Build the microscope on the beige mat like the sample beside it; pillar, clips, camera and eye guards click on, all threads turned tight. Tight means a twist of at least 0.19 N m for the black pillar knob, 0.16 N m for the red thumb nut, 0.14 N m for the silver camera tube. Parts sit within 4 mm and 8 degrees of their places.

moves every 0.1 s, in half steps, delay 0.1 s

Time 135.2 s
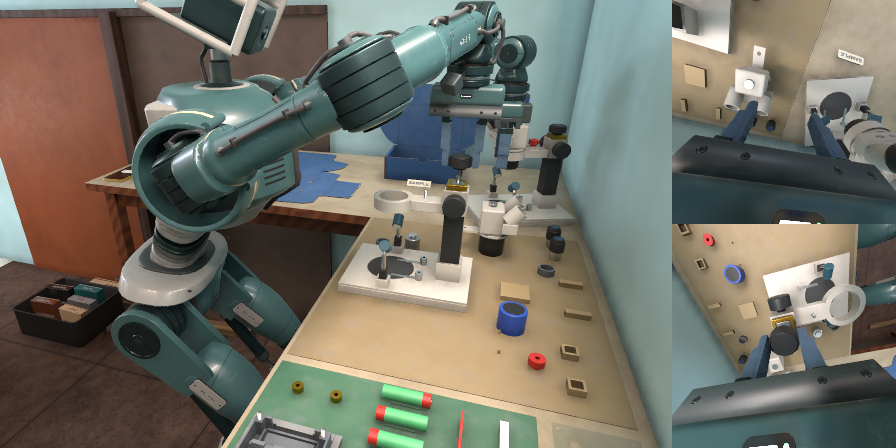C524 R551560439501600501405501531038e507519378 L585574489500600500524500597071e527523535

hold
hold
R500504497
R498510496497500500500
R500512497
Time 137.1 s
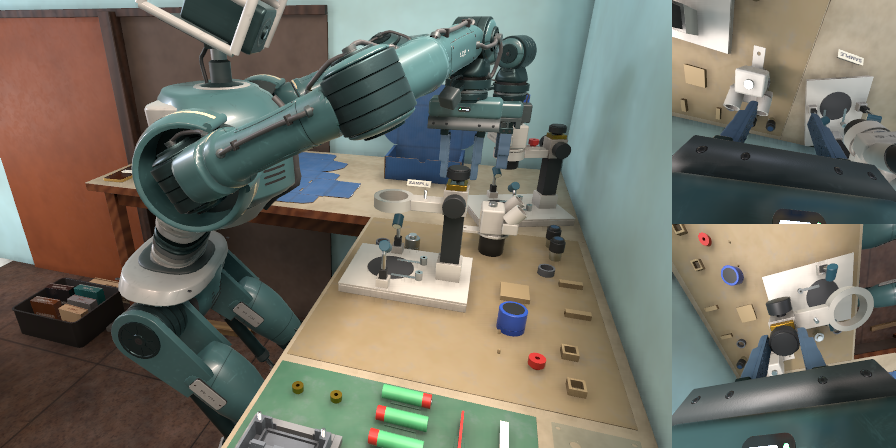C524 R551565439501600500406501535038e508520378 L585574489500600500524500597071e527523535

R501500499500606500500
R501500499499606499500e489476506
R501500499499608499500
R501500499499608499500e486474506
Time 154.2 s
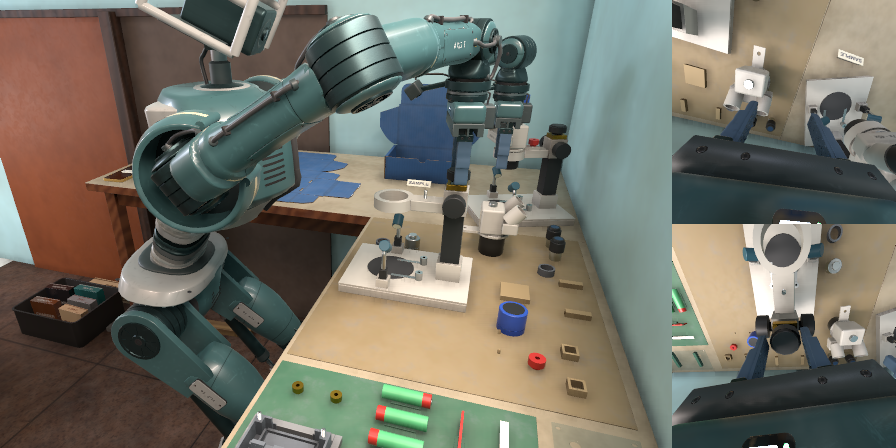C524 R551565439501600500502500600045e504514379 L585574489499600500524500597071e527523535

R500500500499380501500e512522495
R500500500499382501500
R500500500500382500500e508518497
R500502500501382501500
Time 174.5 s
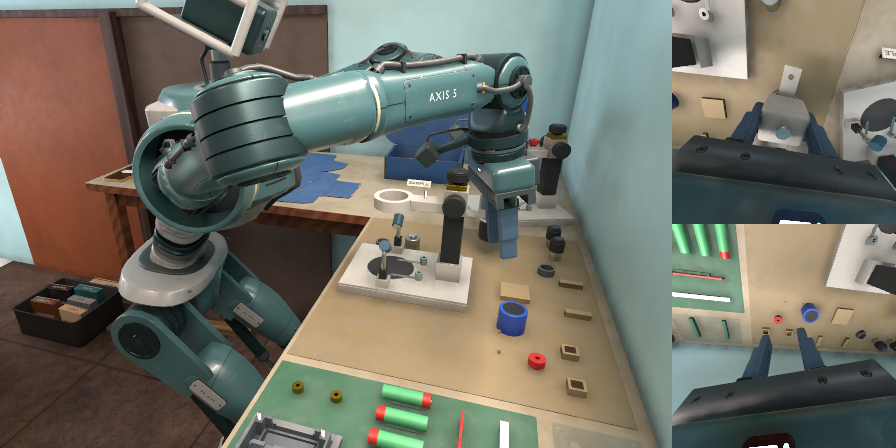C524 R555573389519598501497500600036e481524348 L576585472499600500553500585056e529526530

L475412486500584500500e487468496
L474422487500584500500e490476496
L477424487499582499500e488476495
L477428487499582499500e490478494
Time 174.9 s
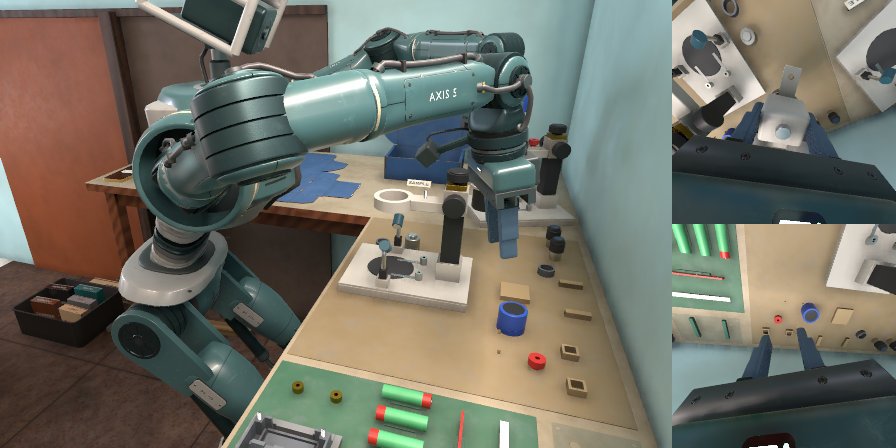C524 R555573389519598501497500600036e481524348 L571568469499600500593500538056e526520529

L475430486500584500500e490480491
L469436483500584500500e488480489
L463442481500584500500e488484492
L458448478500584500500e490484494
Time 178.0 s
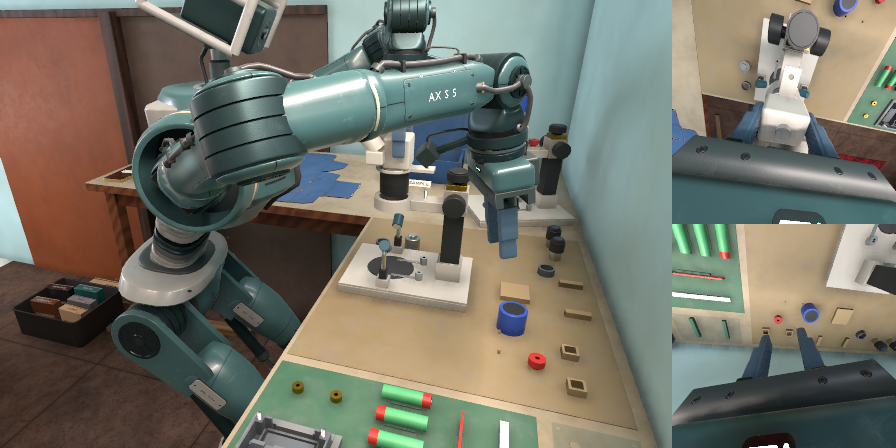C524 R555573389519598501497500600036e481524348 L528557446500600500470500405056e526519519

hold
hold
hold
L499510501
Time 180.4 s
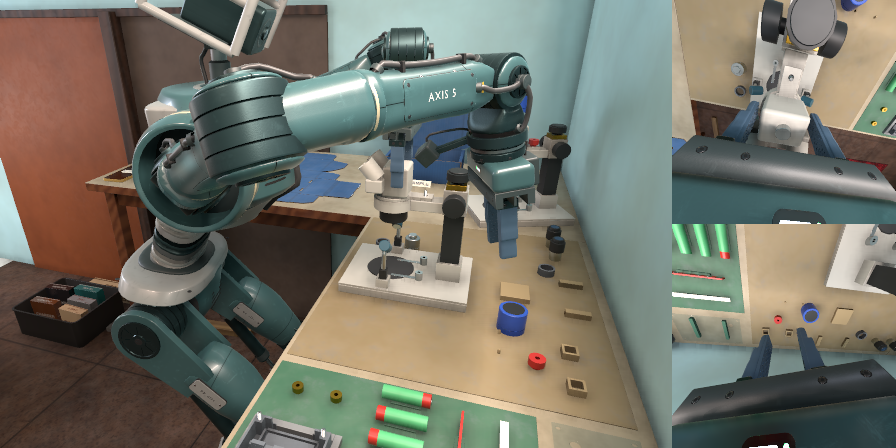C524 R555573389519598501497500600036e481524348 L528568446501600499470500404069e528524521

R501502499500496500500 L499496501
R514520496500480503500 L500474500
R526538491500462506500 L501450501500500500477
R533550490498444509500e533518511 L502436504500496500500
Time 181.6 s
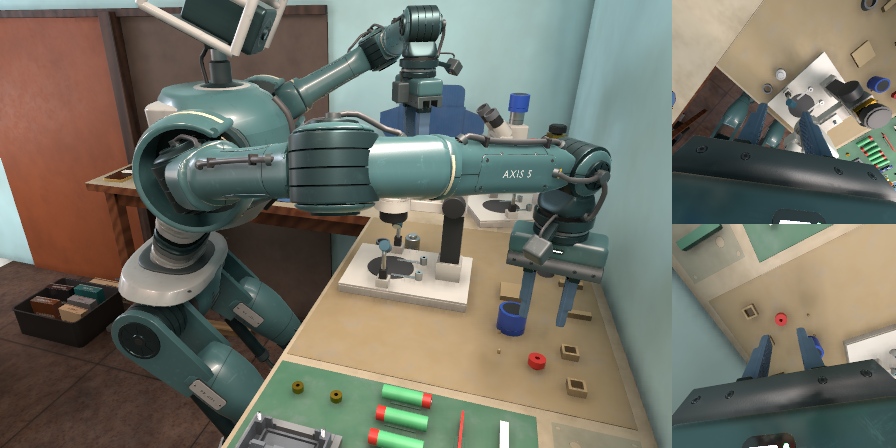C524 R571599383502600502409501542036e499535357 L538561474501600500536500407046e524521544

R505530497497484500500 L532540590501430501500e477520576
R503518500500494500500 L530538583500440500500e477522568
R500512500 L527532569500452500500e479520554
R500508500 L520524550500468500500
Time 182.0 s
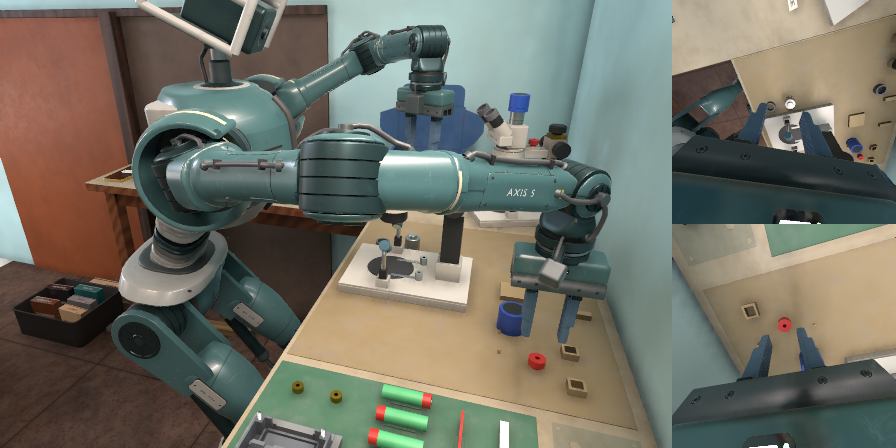C524 R572605383501600500405501531036e501538358 L545570493500600500575500434046e519525561

R500506500 L512516532500482500500
L508512521503490500500
L506506514503494500500
L503504508500496500500
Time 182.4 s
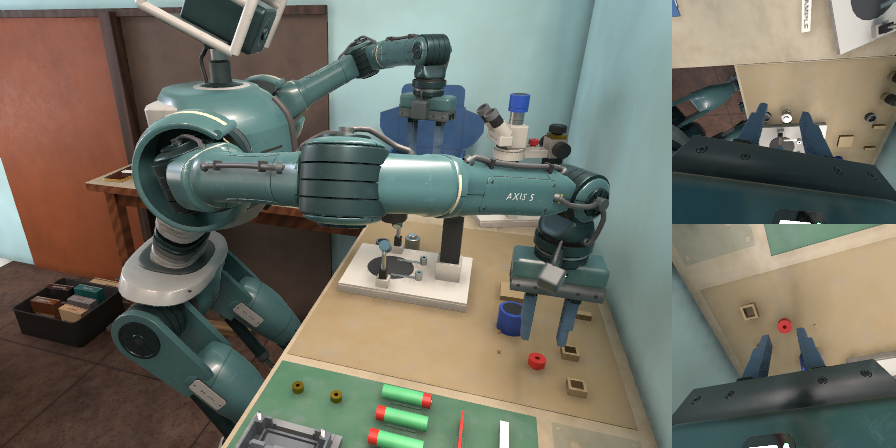C524 R572606383501600500405501531036e501539358 L547573500500600501584500446046e516528567

hold
L500502503
hold
hold
hold
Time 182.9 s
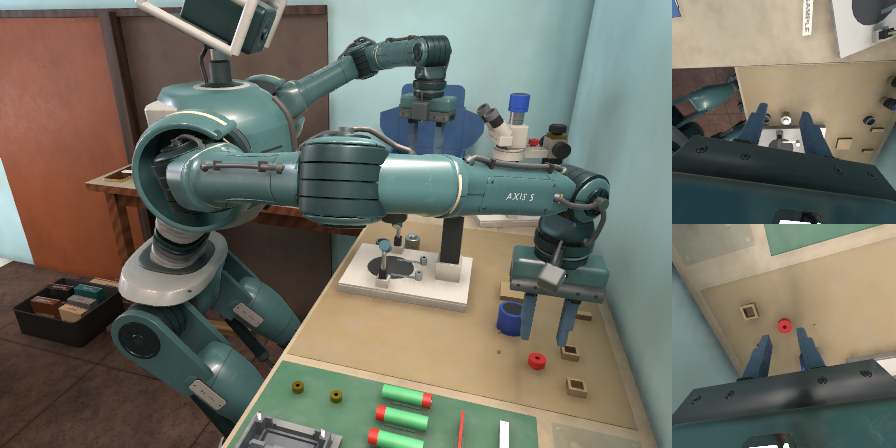C524 R572606383501600500405501531036e501539358 L547574501500600500584500446046e516528568

R500520497
R500538497
R499542499
R499536499
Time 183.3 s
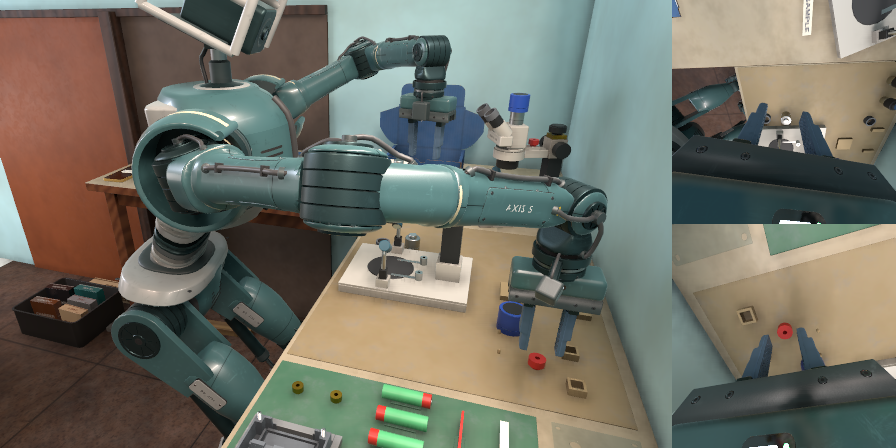C524 R572611383501600500405501531036e502541358 L547574501500600500584500446046e516528568

R499532499
R500526500
R500514500
R500504500
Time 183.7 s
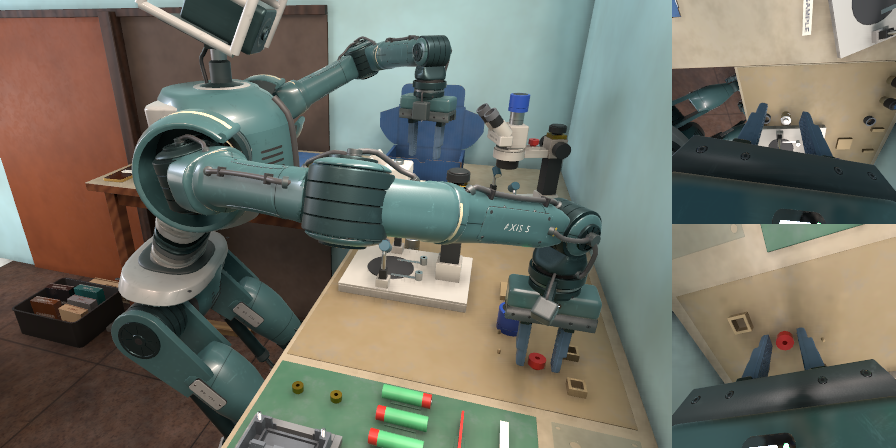C524 R572617383501600500405501531036e502544357 L547574501500600500584500446046e516528568

hold
R500500500500500500464
hold
hold
hold
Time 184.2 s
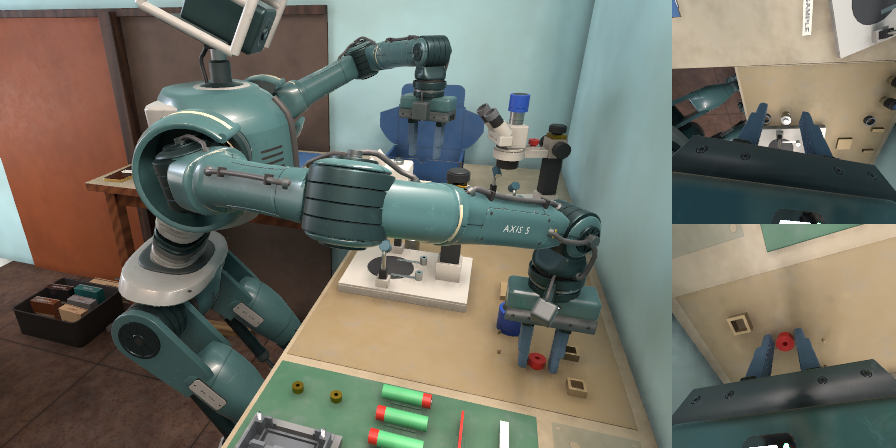C524 R572617382501600500405501531025e502544357 L547574501500600500584500446046e516528568

hold
hold
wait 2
R500474503500498500500
R499448504500494500500e496472502
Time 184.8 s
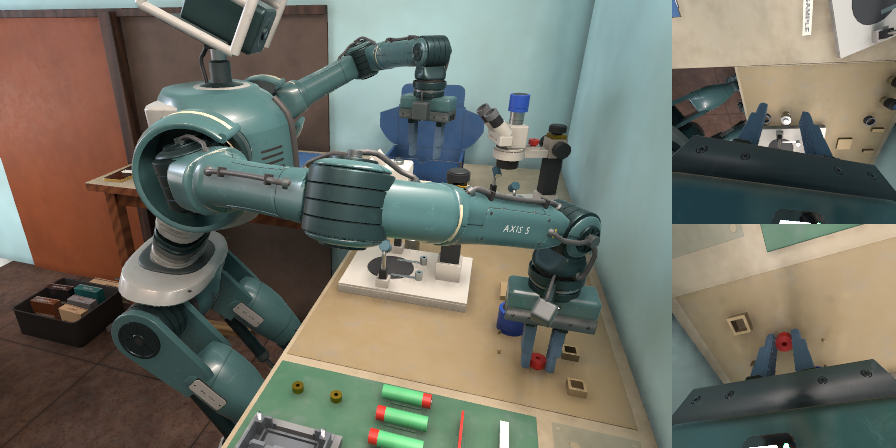C524 R572617382501600500405501531021e502544357 L547574501500600500584500446046e516528568

R492422512500484500500e492460500
R488408519499474501500e489460501
R486400528500466500500e487458502
R483400534500462500500e488456505
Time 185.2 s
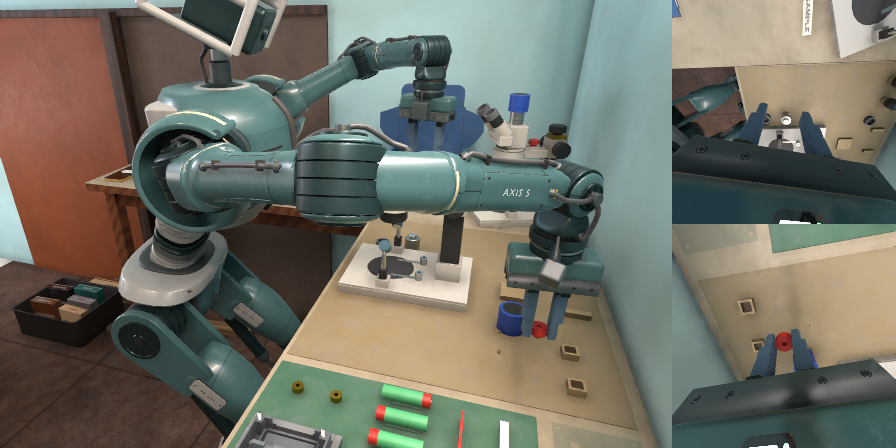C524 R571602385502600500402501520021e500537357 L547574501500600500584500446046e516529568

R483400534499460501500
R482400532499458501500
R482400535500454500500 L500500500
R479402538500452500500e495460517
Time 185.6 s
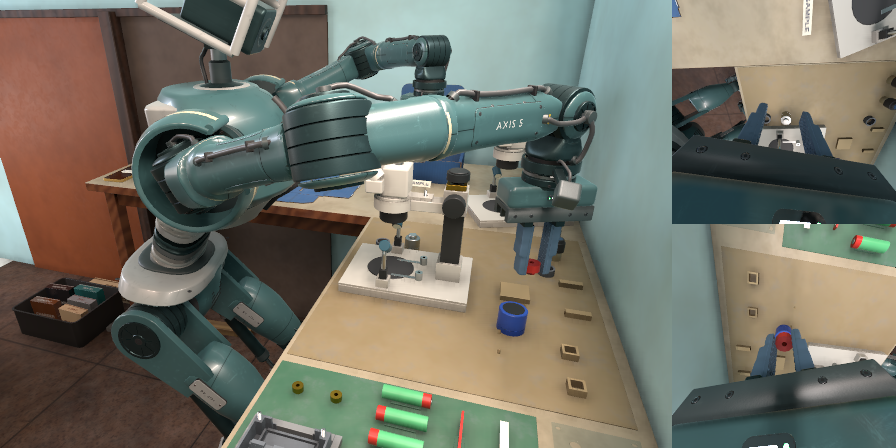C524 R566577393502600500401502486021e498526359 L547574501500600500584500446046e516528568

R476410548500452500500e497460521
R469418561500452500500e498464523
R462436573500452500500e498468523
R456452582500452500500
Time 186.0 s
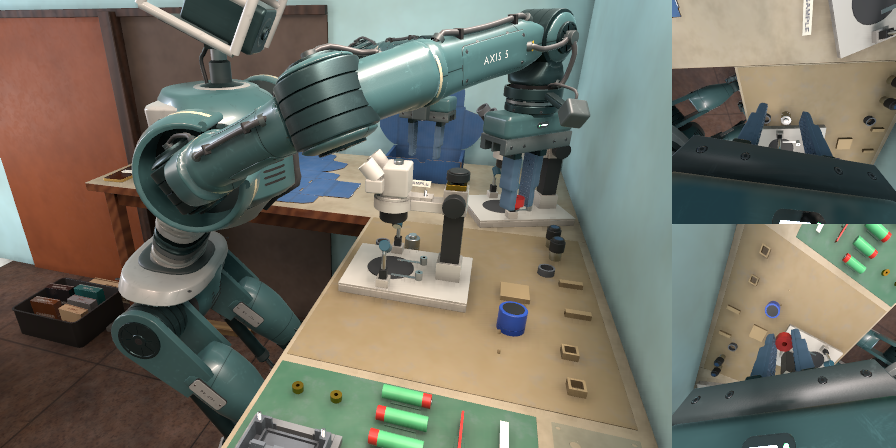C524 R560558404502600500413502451021e497518364 L547574501500600500584500446046e516528568

R453472589499452501500
R451486593499454501500
R450496595501456501500e512486529
R449502596501458501500e513484533
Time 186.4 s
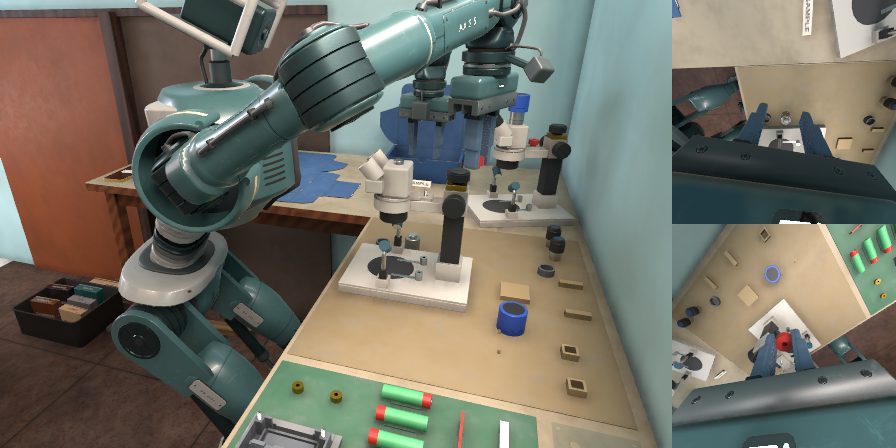C524 R551553421502600499432501426021e499516369 L547574501500600500584500446046e516528568

R451508593500460500500e516488536
R458520583500464500500e520496534
R473544551501470501500e519512514
R491562519503478500500e515526495
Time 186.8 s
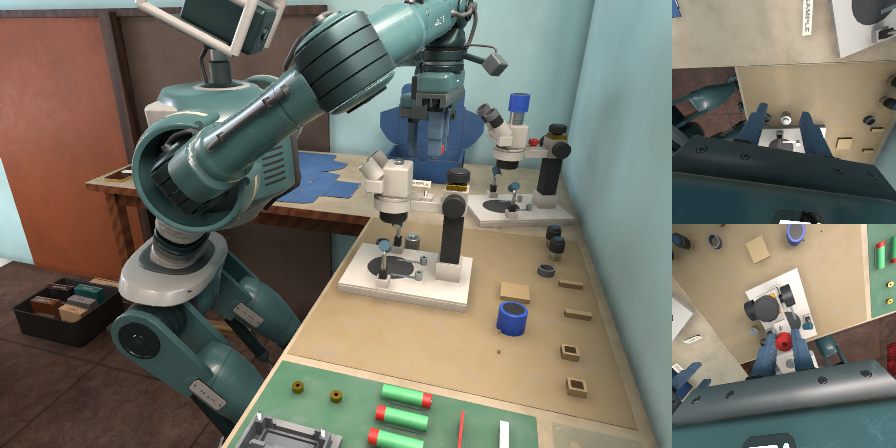C524 R540555441502600499458500409021e502513376 L547574501500600500584500446046e516528568

R500556500503486500500e509524490
R501540499500492500500
R501522499
R500514500
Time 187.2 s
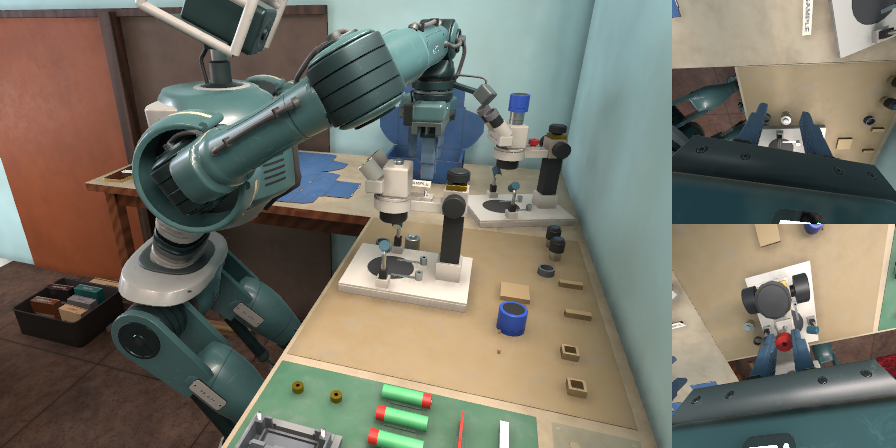C524 R539566444502600500469501405021e505517375 L547574501500600500584500446046e516529568

R501508499
R501506499
hold
hold
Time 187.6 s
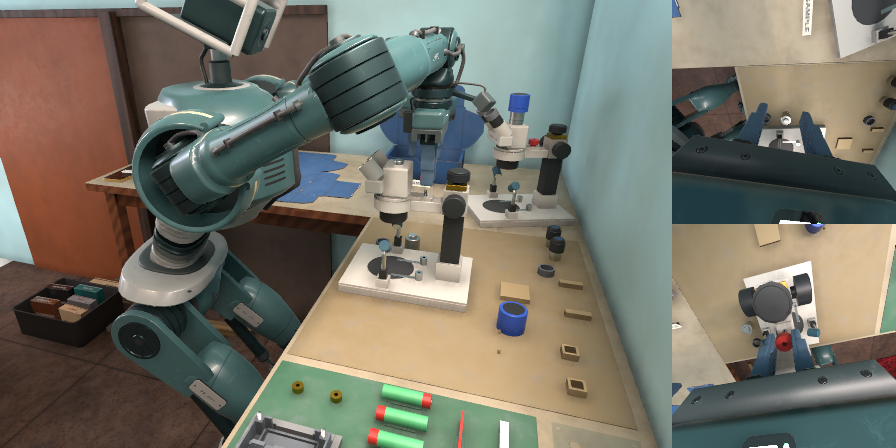C524 R539569443502600500469501405021e505518375 L547574501500600500584500446046e516528568

hold
R500506500
R500512500
R499514499
R499512499
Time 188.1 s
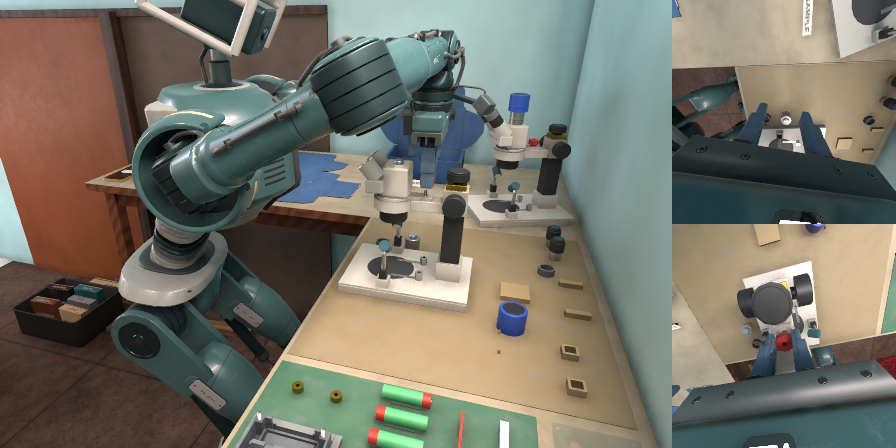C524 R539570443502600500469501405021e506519375 L547574501500600500584500446046e516528568

R500510500
R501508501
R500506500
hold
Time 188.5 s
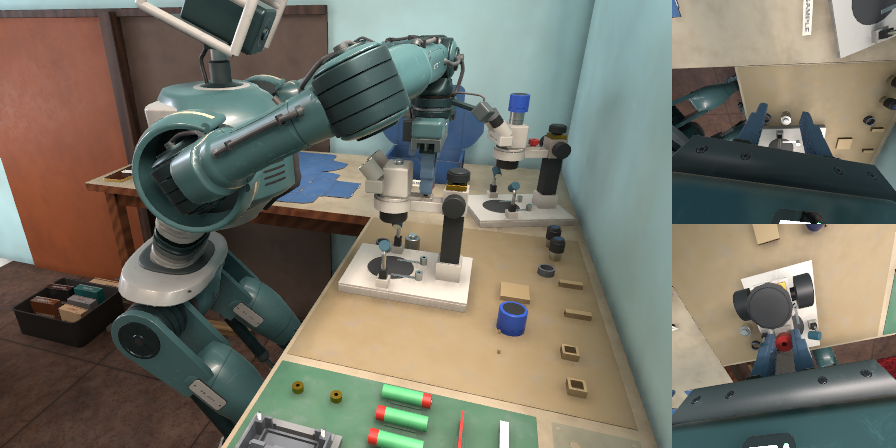C524 R539572443502600500469501405021e506520374 L547574501500600500584500446046e516528568

R500500500
hold
hold
R500500500
R500502500
hold
R500504500
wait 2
R500502500500548503500e495488503
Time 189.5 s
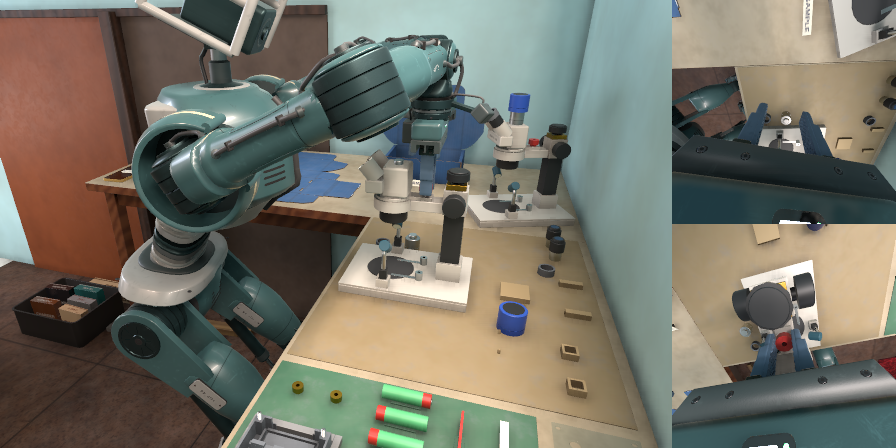C524 R539573443503600500469501405021e506520374 L547574501500600500584500446046e516528568

R499502499502598504500
R499502499502614504500e488476505
R499502499500614503500
R499502499500614503500e486472509
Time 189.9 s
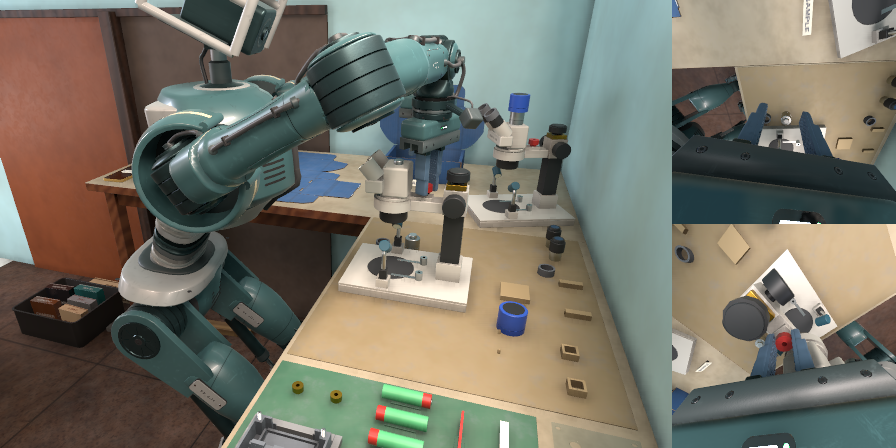C524 R538573443501600501423501436021e504517375 L547574501500600500584500446046e516529568

R500502500499614504500
R500502500497614503500e487470515
R499502501497614503500
R499502501497614503500e486468519
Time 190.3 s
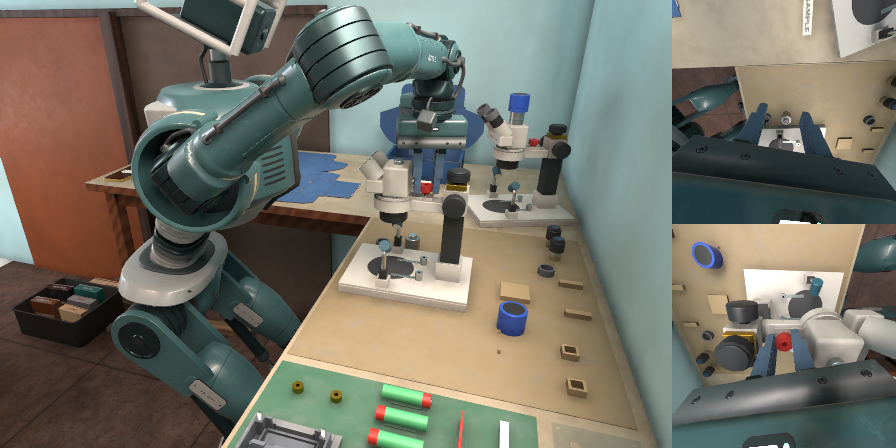C524 R538573443501600502404501527021e500509377 L547573501500600500584500446046e516528568

R500502500497614503500
R500502500499612504500e483468522
R501502501500614503500
R501502501499614501500e490482518
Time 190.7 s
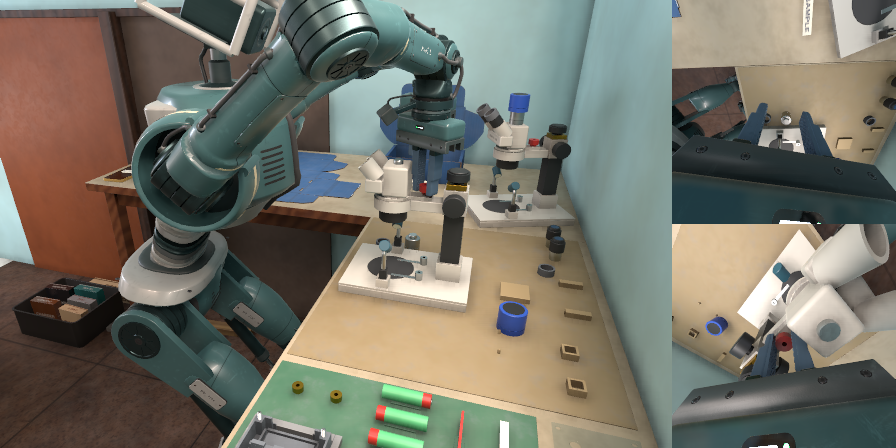C524 R538573443501600501447499585021e497504381 L547574501500600500584500446046e516528568

R501502501499614501500e495492512
R501502501499614501500e499496507
R503502500497614503500e504500504
R503502500497614503500e507506501
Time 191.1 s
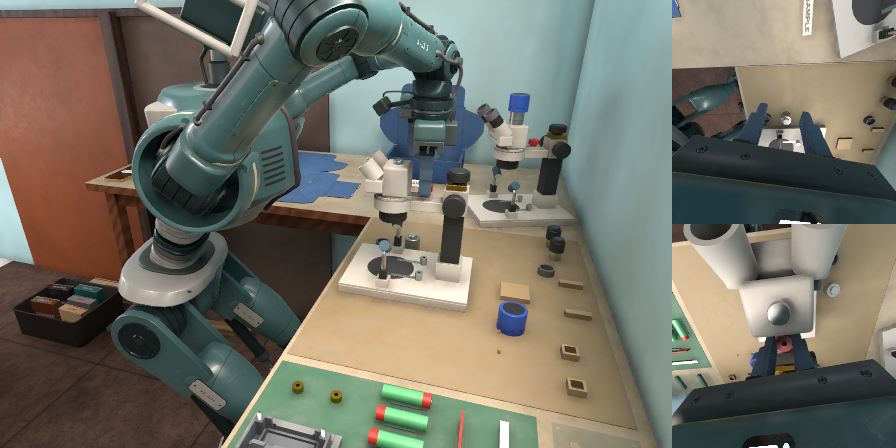C524 R538573444501600501528499596021e495501383 L547574501500600500584500446046e516529568

R503502500496606502500
R501502499497568500500
R501502499
hold
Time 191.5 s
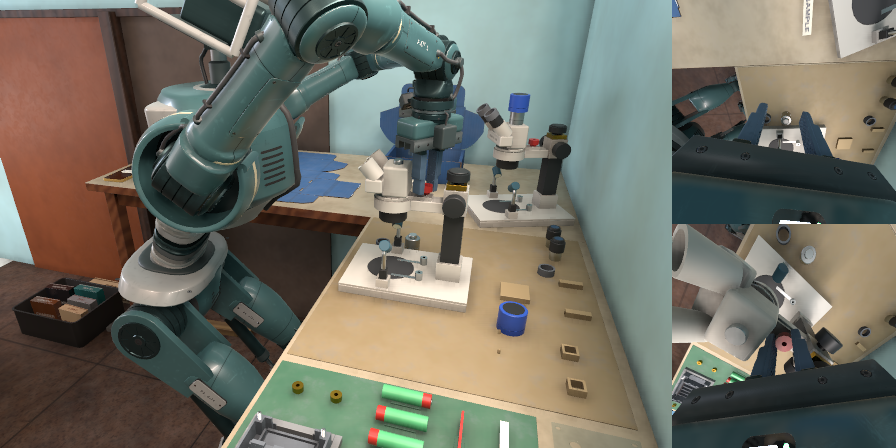C524 R538573444500600502584499554021e495500384 L547574501500600500584500446046e516529568

hold
R501502499497500500510
R501502499497500500508
hold
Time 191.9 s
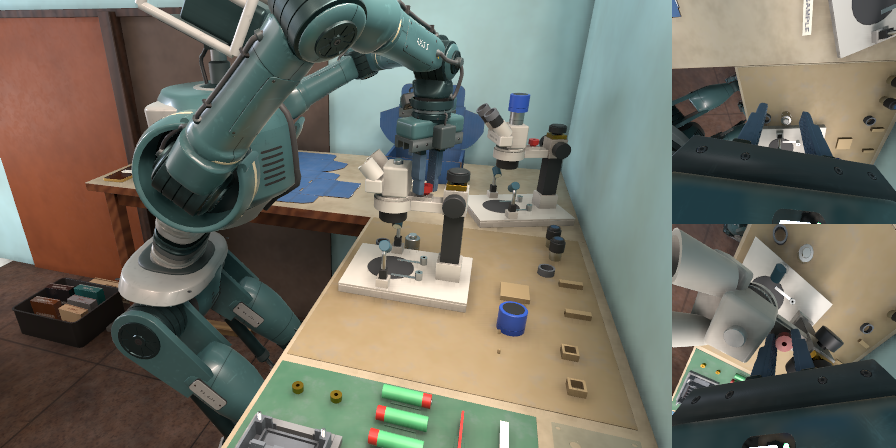C524 R538573444500600501585499552026e495500384 L547574501500600500584500446046e516529568

hold
R500494500500472500500
R500488500501426501500
R500486497501396501500
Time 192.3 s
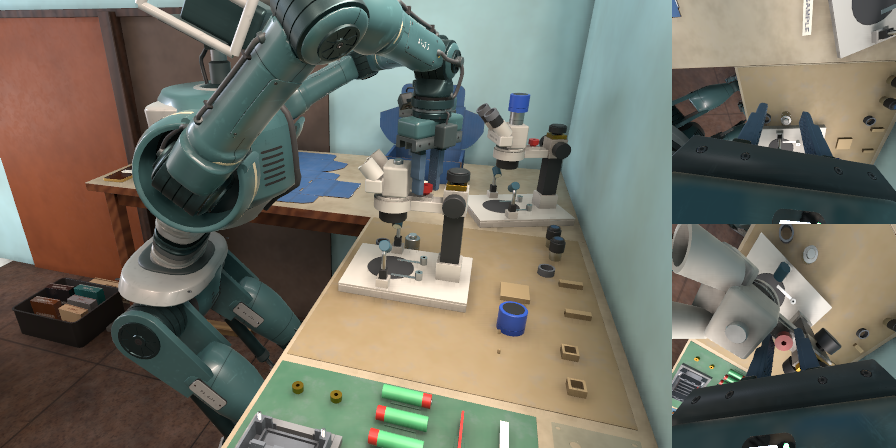C524 R538572444500600501569500572029e496502382 L547574501500600500584500446046e516529568

R500484497501384499500e517530478
R501484499501382499500e515526484
R504484498503382500500e518528486
R506488500501382501500e518528489
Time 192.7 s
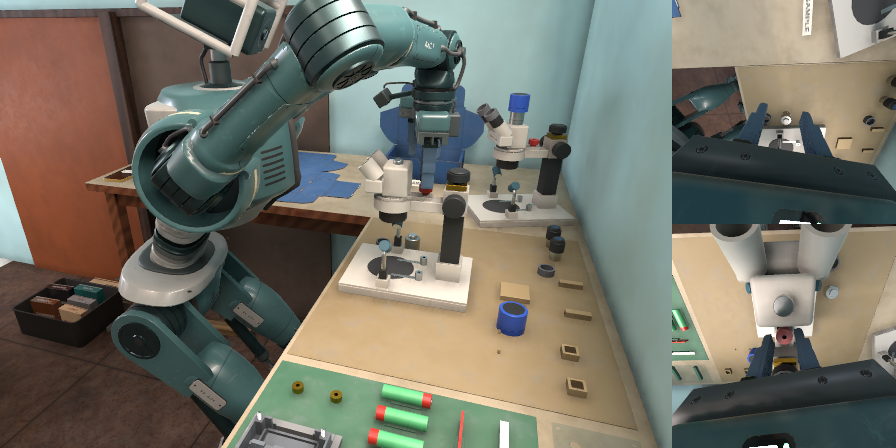C524 R538569443500600501500499600029e499507379 L547574501500600500584500446046e516529568

R504492498500382500500e516528491
R500498500501384499500e516528491
R500500500501384499500
R500500500501382499500e515528492
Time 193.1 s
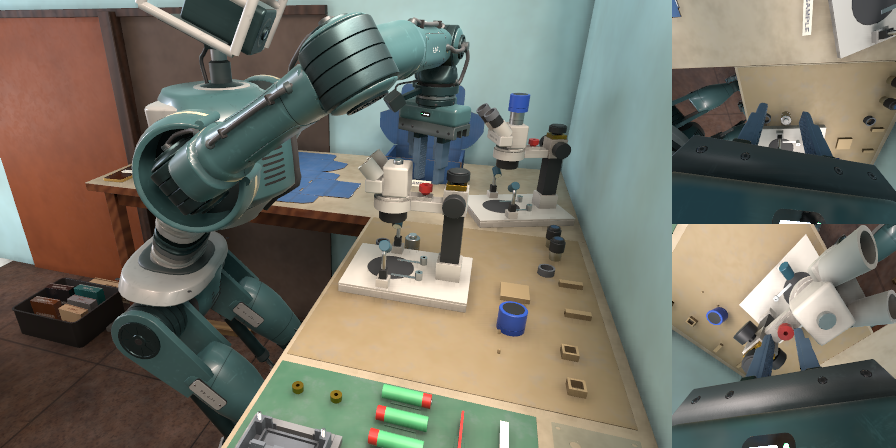C524 R539567443500600501423499564029e503513376 L547573501500600500584500446046e516528568

R500500500500382500500
R500500500501382501500e514526496
R500502500503384500500
R500504500501384499500e511524497
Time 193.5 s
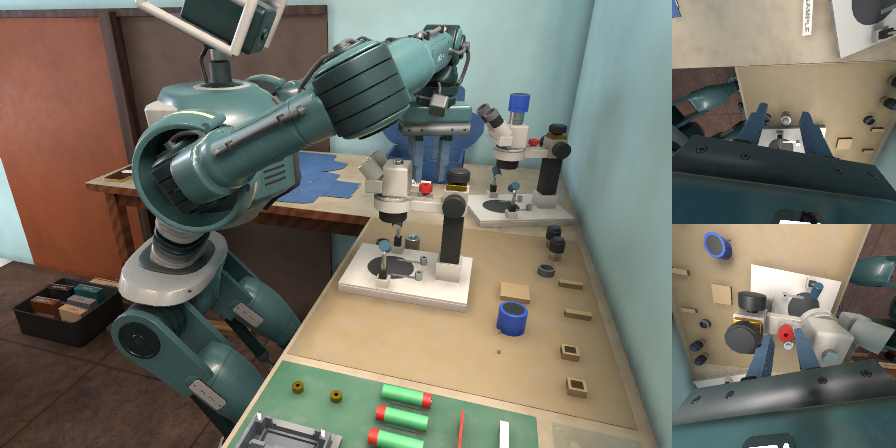C524 R539567443500600502404500471029e507521375 L547574501500600500584500446046e516528568

R496510502501382499500
R496514502501382499500e511528497
R497516500501382499500e511528497
R499518501500384500500e511528499
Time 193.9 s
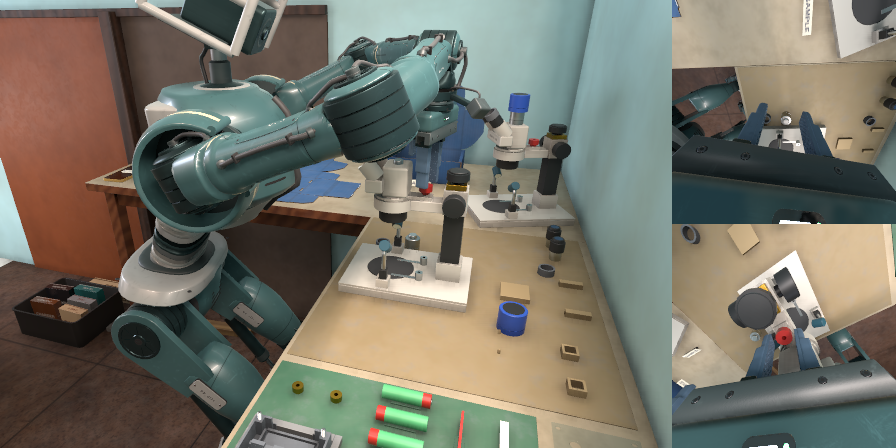C524 R538570443500600501461501408029e509527374 L547574501500600500584500446046e516528568

R499518501501384501500e511528499
R500514500501408501471e507524495
R501506499501454499500
R500502500
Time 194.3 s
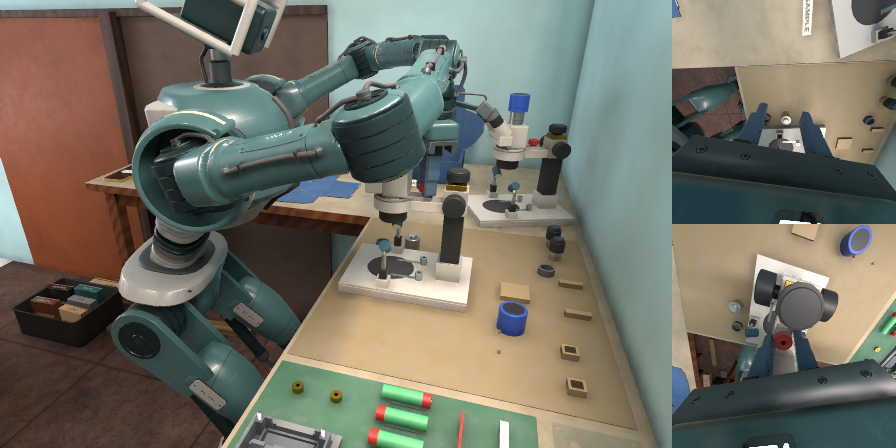C524 R538573444500600502523502403023e511532374 L547574501500600500584500446046e516528568

hold
R500502500500528500500
R500502500499574501500
R500502500499606501500e492478500
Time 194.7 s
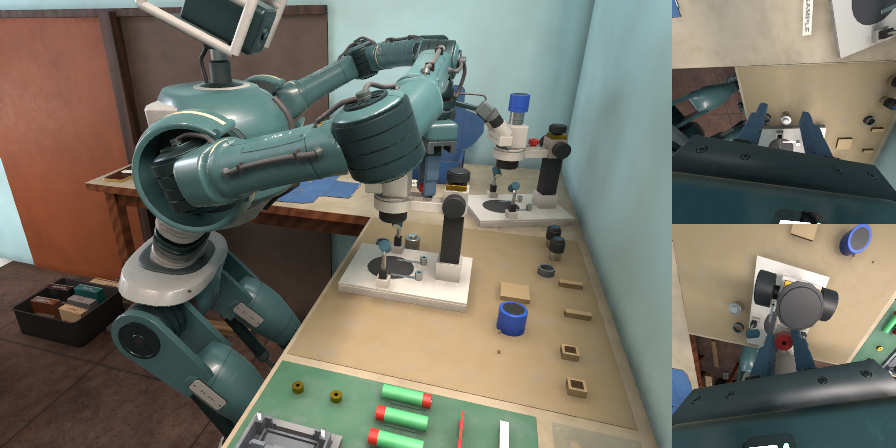C524 R538573444500600502509502400023e511532374 L547574501500600500584500446046e516528568

R500502500497616500500
R500502500496616502500
R500502500497618503500e492476503
R500502500497618503500
